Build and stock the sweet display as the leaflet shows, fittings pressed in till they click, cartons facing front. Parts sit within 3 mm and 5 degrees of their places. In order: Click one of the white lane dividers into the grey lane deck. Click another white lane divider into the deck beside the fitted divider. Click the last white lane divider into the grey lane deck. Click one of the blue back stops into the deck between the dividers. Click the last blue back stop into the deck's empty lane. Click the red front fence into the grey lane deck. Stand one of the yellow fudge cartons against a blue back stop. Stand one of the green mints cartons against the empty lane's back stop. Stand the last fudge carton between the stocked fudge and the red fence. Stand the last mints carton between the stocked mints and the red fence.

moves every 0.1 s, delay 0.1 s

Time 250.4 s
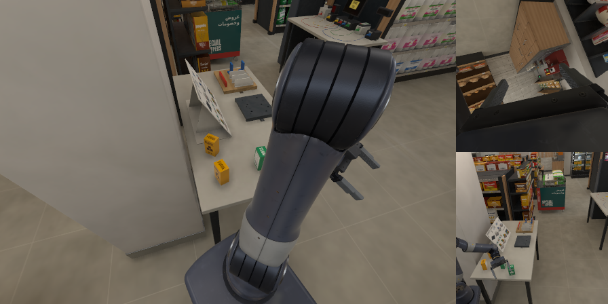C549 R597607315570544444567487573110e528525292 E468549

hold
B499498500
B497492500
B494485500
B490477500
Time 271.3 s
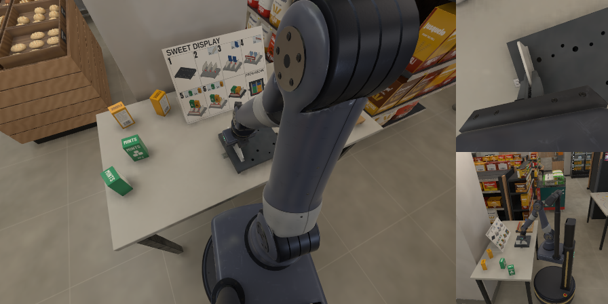C558 R508650352487595528591500542003e528524293 E491558

hold
R501515499
R501510499
R501503499
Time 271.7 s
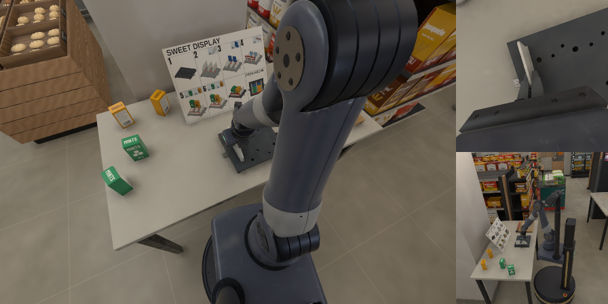C558 R508650352487595528591500542003e528524293 E491558

R501500500
R501497500
hold
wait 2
R501498500500500500520
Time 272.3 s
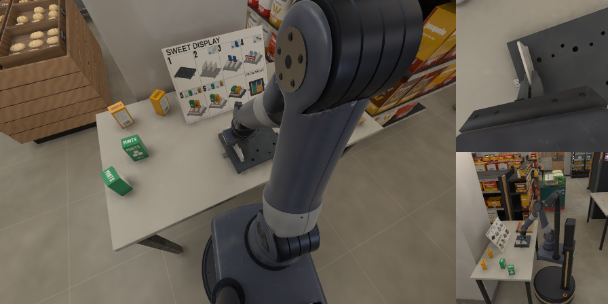C558 R508650352487595528591500542003e528523292 E491558

R501500500
hold
hold
R501496499
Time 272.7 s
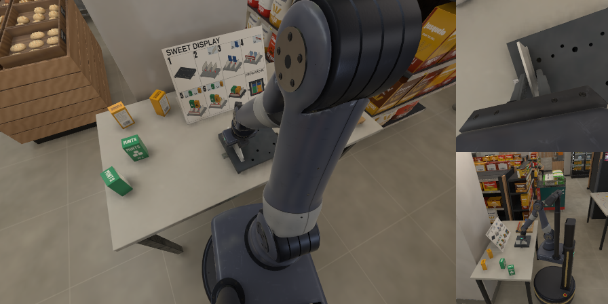C558 R508650352487595528591500542023e528524292 E491558

R500491499
R500479500
R500469500
R501466500500500500503
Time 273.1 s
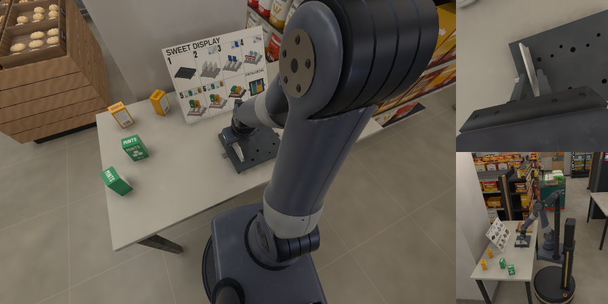C558 R508646352487595528591500542023e529522287 E491558

R503471500
R510483503
R519493506
R534499510
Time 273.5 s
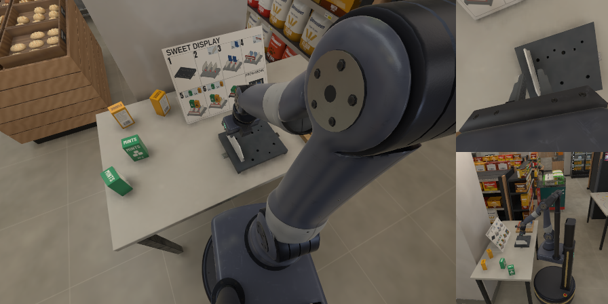C558 R510634352487595528591500542026e533520277 E491558

R548500513
R556500516
R559500517
R561500517
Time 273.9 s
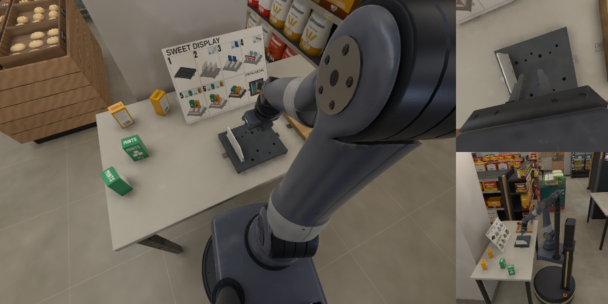C558 R528634357487595528591500542026e535521280 E491558

R561500516
R561501516
R560501517
R560500517
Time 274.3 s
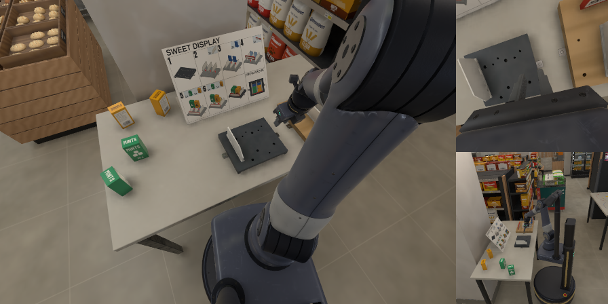C558 R554633365487595528591500542026e542523288 E491558

R561500517
R560500517
R558501516
R552505514
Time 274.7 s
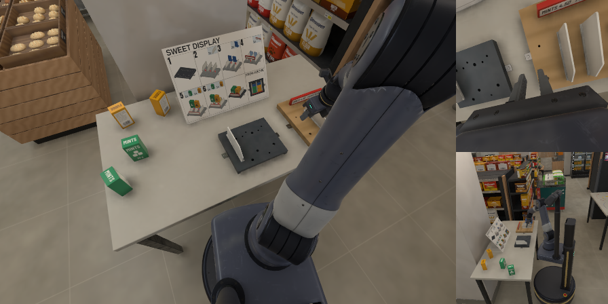C558 R580633372487595528591500542026e554527298 E491558

R544509512
R527509507
R514507503
R504503501
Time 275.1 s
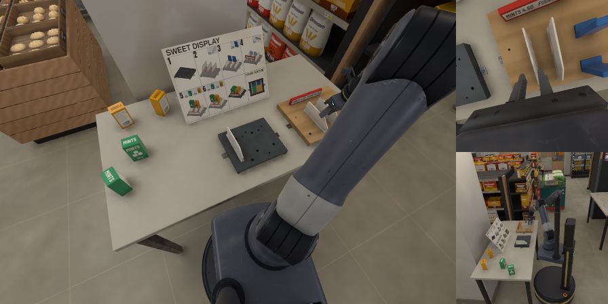C558 R598636377487595528591500542026e564534305 E491558

hold
hold
hold
hold
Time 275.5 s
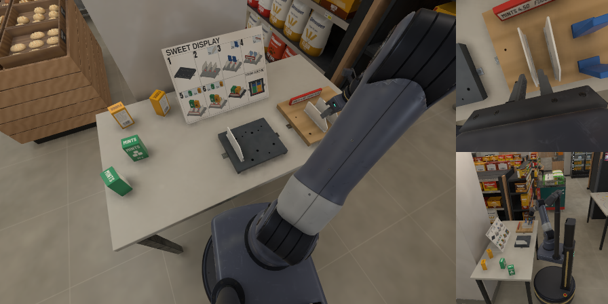C558 R600637377487595528591500542026e565534306 E491558

hold
hold
R499499499
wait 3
R499501500
R499503502
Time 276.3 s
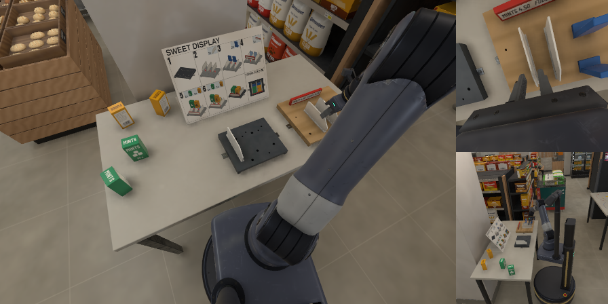C558 R599637377487595528591500542026e565534306 E491558

R497508506501500500500
R495513509
R493518512
R493520514
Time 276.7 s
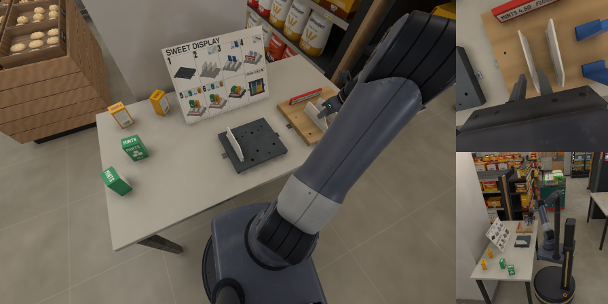C558 R598642380487595529591499542026e565536308 E491558

R494518513
R495515511501500500500
R496510507
R498504503
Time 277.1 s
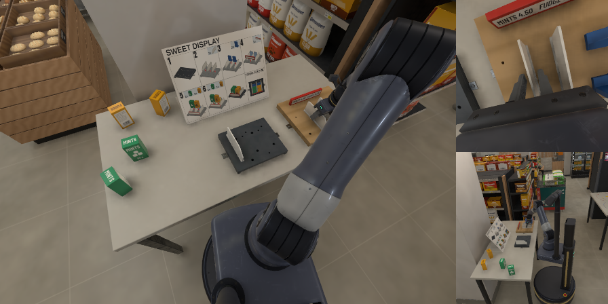C558 R595649386487595529591499542026e567540314 E491558

hold
hold
R500500499500500500474
hold
hold
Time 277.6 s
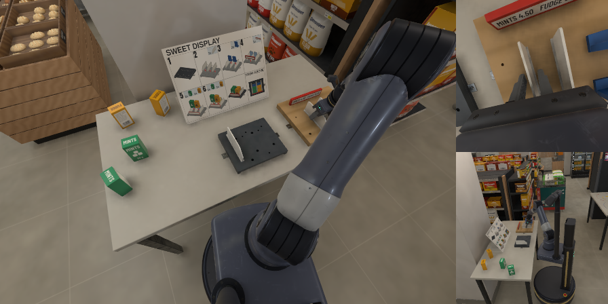C558 R595650386487595529591499542023e567541315 E491558

hold
hold
hold
hold
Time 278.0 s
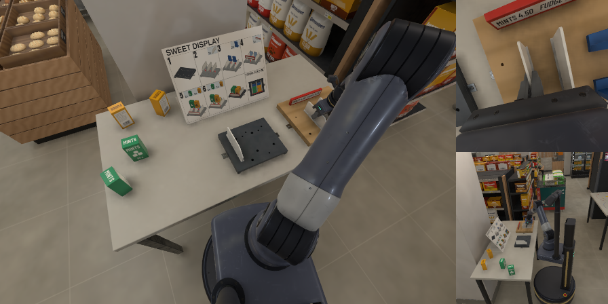C558 R595650386487595529591499542003e567541315 E491558

hold
R500495500
R499489500
R497479499
R493472497
R481477492
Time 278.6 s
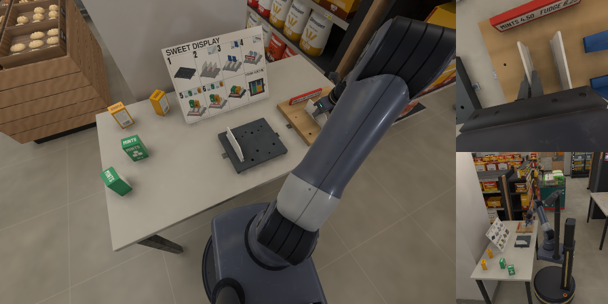C558 R595645386487595529591499542003e566539313 E491558

R468486487
R455494482
R446498479
R441499477
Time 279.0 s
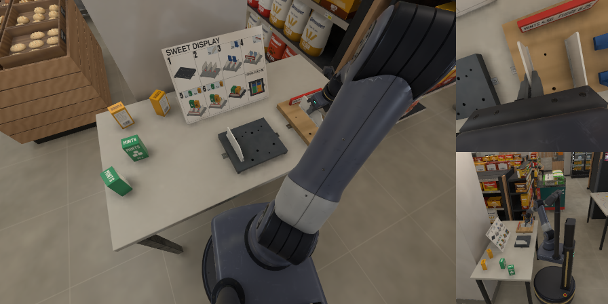C558 R582639381488595529591499542003e557532306 E491558

R441499477
R441499477
R442500477
R442502477
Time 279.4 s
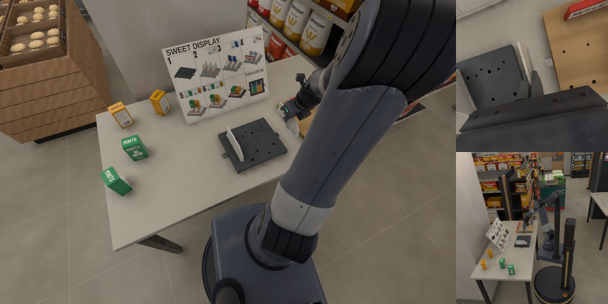C558 R557639372488595529591499542003e545525297 E491558

R443505478
R449512480
R458517483
R473514489
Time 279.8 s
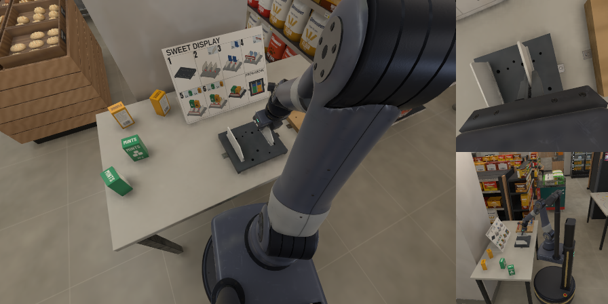C558 R533642363488595529591499542003e537523290 E491558

R486507495
R496502498
R499500499
hold
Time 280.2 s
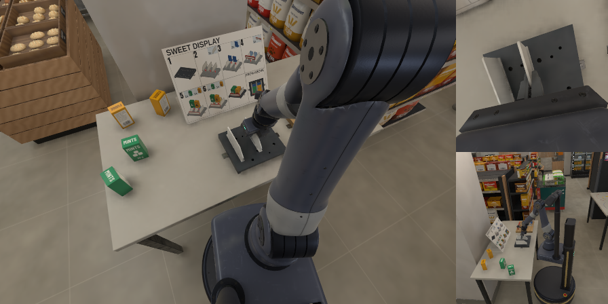C558 R525646360487595529591499542003e534523292 E491558

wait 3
R501500500
R502500501
hold
hold
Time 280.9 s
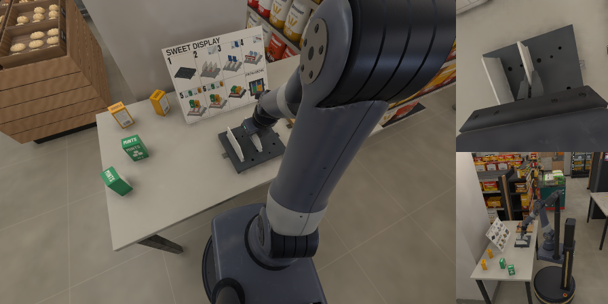C558 R525646360487595529591499542003e534523292 E491558

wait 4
R500501499
R500502498
R500503498
R500504499
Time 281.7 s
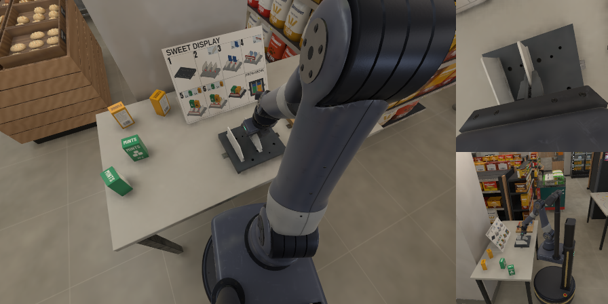C558 R525646360487595529591499542003e534523292 E491558

R500506500
R500506500
R500507499
R501508499
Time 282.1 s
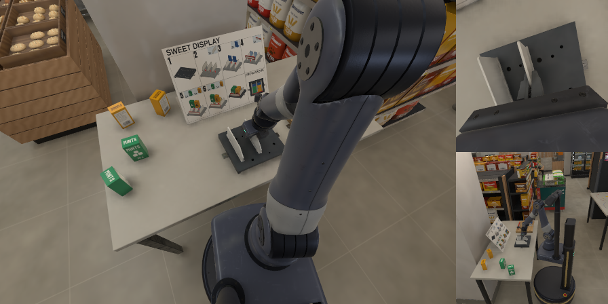C558 R525649360487595529591499542003e534524294 E491558

R501509499
R501510499
R500514500
R500516499499500500500
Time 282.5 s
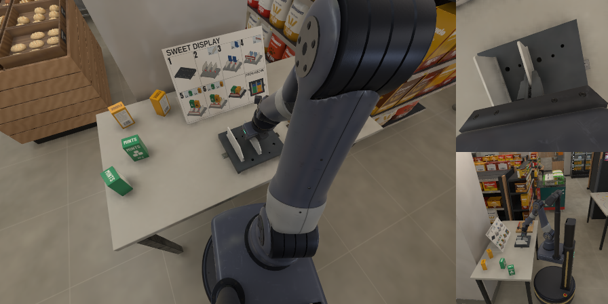C558 R525650360487595530591499542003e534525297 E491558

R500516499
R500515499
R500510499
R500504499
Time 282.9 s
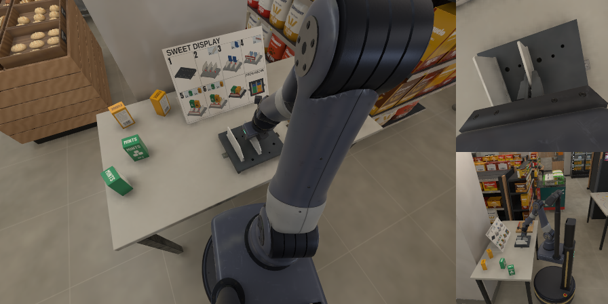C558 R525650360487595530591500542003e534525297 E491558

R500500499
R500498499
R500497499
hold
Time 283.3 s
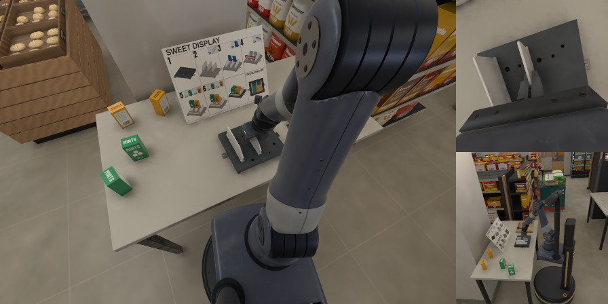C558 R525650359487595530591500542003e534525296 E491558

hold
R500499499499500500520
R500500499
hold
hold
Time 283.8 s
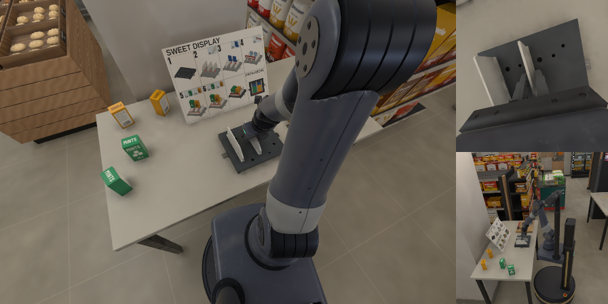C558 R525650359487595529591500542022e534525296 E491558

R501497500
R501491500
R501479500
R500470500
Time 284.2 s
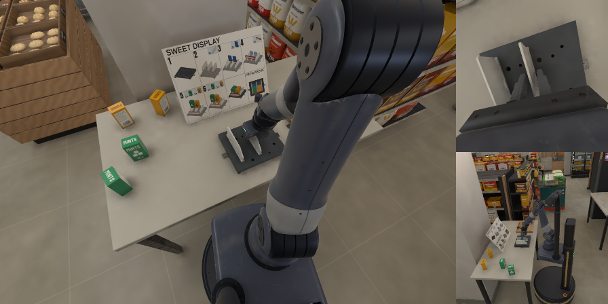C558 R525648359487595529591500542023e534524295 E491558

R500467500500500500503
R502471500
R508481502
R516492505
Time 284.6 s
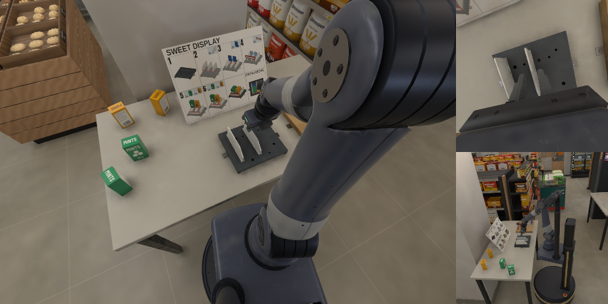C558 R526635360487595529591500542026e535521283 E491558

R531498508500501500500
R544500512
R553500514
R558500515
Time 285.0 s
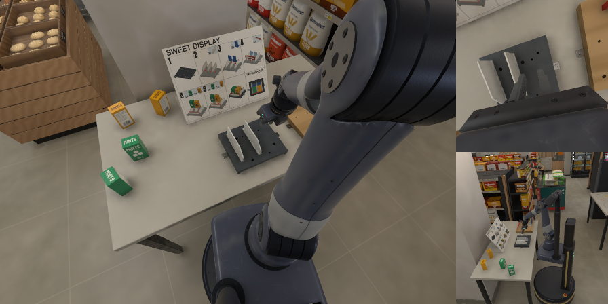C558 R541634364487595529591500541026e538521284 E491558

R559501515
R559501515
R558500515
R560500516
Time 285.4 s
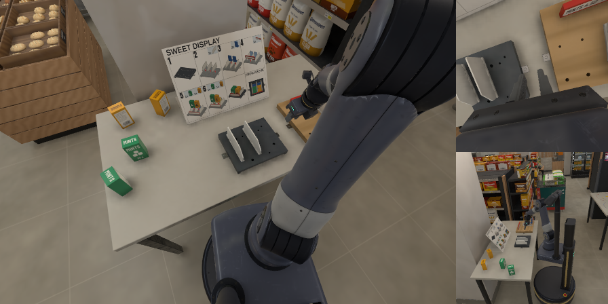C558 R566634370487595529591500542026e546524293 E491558

R559501516
R558501516
R559500515
R557501515
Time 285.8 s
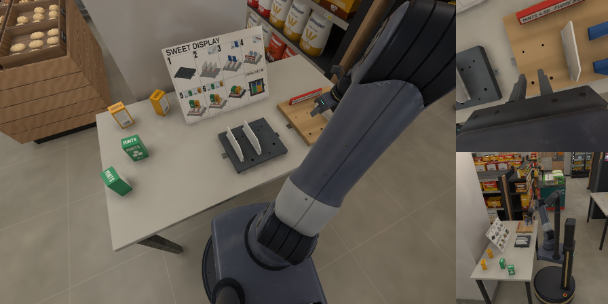C558 R591634377487595529591500542026e558530302 E491558

R549505513
R540509510
R526508506
R513506503
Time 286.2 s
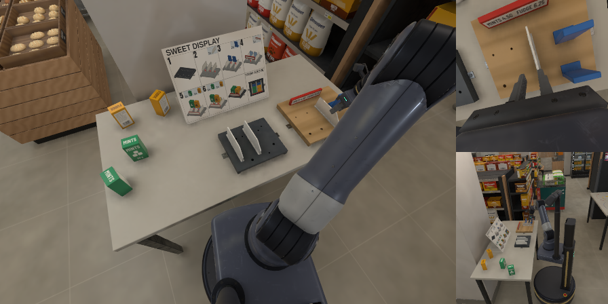C558 R611636382487595529591500541026e571539309 E491558

R504503501
R501501500501500500500
hold
R499499499
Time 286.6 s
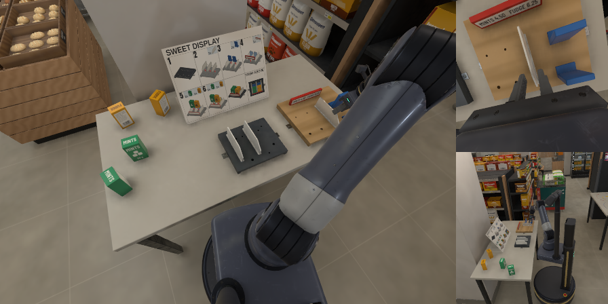C558 R613638383487595529591500542026e573541310 E491558

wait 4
R499499499
hold
R499499499
hold
hold
R499501501
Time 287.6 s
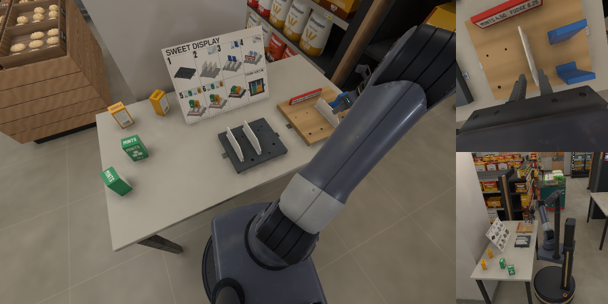C558 R613637383487595530591500542026e573541310 E491558

R498503502
R497507506
R495512509
R493517513
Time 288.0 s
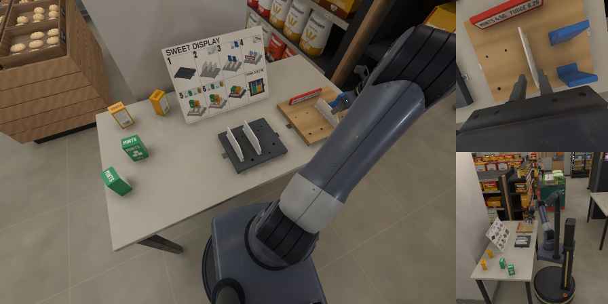C558 R612639384487595530591500542026e573541311 E491558

R492520516
R494518515
R495515511
R496508506
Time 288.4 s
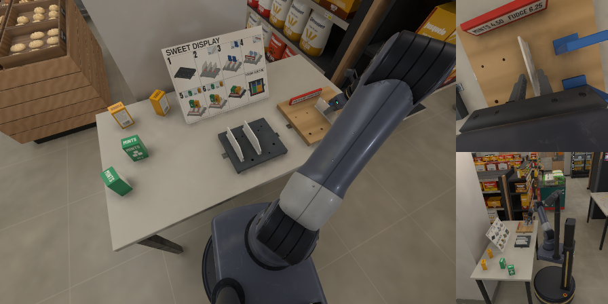C558 R610647390487595529591500542026e574546317 E491558

R498503503501500499500
R499501501
hold
hold
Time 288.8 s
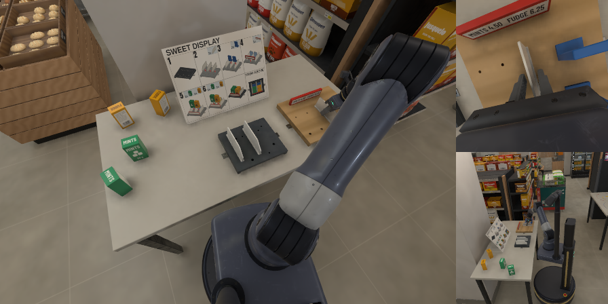C558 R609650392487595530591499542026e574548319 E491558

R500499499500500500474
hold
hold
hold
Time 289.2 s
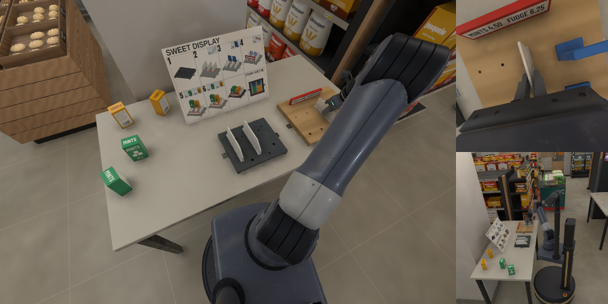C558 R609650392487595530591499542007e574548319 E491558

hold
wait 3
R500495499
R499490499
R498480499
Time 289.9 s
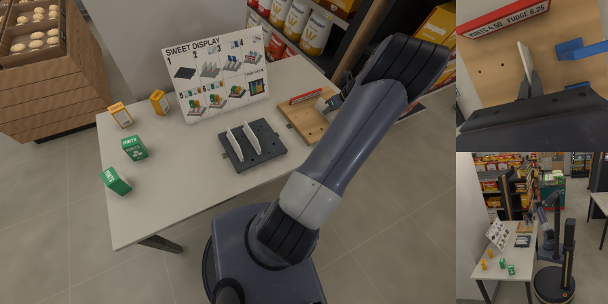C558 R609649392487595530591499542003e574548319 E491558

R494473498
R483476493
R470484488
R458492484
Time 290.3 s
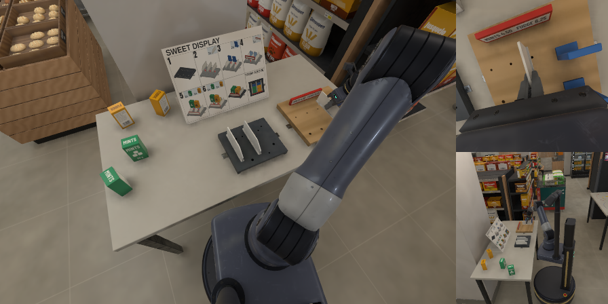C558 R605640391488595530591499542003e570542315 E491558

R449497481
R443499478
R443499477500500501500
R443499477
